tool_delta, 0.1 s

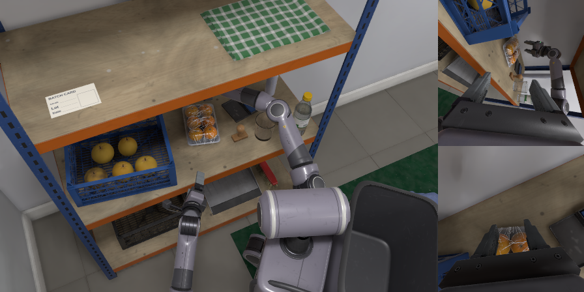R -42 1327 1189, -24 83 50, 96 12 26, 54. L -51 1278 707, 6 35 94, 36 -88 31, 83. Camera 1428, 2 82 57, 100 -3 0

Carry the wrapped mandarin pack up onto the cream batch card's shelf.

R502498504499499500500 L501497503501500498500
